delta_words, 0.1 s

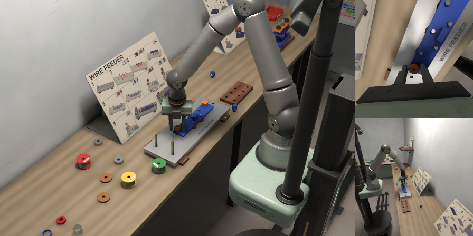R -3 1138 1350, 0 100 0, 100 0 -8, 34. Base. Camera 1201, 0 63 78, 100 0 0

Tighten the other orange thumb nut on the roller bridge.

R right 1 ccw 27 B500500500
